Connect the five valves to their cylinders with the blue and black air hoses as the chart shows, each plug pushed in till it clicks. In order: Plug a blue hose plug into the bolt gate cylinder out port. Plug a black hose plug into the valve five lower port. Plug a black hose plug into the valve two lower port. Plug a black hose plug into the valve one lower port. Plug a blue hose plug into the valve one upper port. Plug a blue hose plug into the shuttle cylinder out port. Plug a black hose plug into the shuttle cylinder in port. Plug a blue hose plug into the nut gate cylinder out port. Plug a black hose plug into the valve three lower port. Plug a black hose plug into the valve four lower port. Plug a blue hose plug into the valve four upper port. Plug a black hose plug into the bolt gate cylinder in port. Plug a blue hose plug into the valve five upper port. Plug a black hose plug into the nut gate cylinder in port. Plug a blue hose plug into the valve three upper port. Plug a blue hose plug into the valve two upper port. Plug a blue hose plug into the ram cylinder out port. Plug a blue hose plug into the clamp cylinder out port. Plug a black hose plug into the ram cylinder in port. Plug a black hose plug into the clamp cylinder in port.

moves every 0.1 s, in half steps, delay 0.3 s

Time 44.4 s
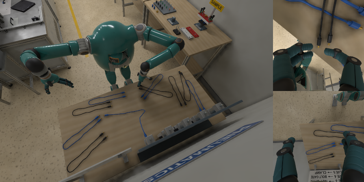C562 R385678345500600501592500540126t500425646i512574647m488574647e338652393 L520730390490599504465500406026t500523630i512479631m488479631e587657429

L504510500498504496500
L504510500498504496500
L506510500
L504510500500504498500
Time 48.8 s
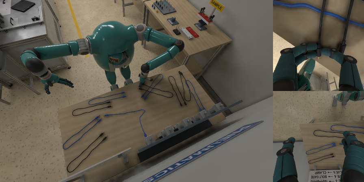C562 R385678345500600501592500540126t500425646i512574647m488574647e338652393 L524740394494600503460500409009t500515630i512490631m488488631e589662431

Lt500489494i500509495m500509495
Lt500489494m500510495
L500488500i500510494
L500470500t500488493
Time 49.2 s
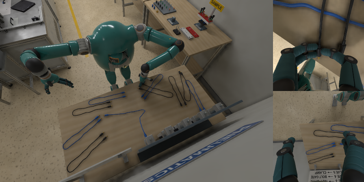C562 R385678345500600501592500540126t500425646i512574647m488574647e338652393 L524740394494600503460500409007t500514629i512490631m488490631e589662431

L506446496500498500500
L514430493500496500500m500511494
L527422488502484504500i500511493
L537422482503470508500
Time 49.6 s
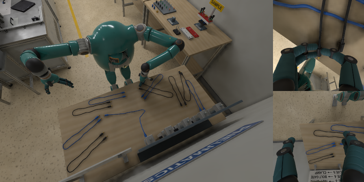C562 R385678345500600501592500540126t500425646i512574647m488574647e338652393 L524736394494600503460500408007t500514630i512490631m488490631e589659433

L552414477503458508500t500487492m500512493e515452549
L564402470501454508500
L570398467500454506500t500486491i500512492
L574400465500456502500
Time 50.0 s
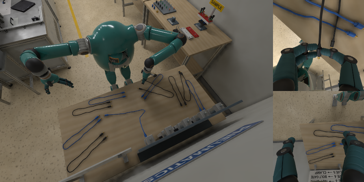C562 R385678345500600501592500540126t500425646i512574647m488574647e338652393 L529721392491600503471500404007t500514630i512490631m488490631e591652438

L577400463500456500500m500513492
L576400465500458500500
L574396467500458500500e491464507
L570394469500456502500e488464499
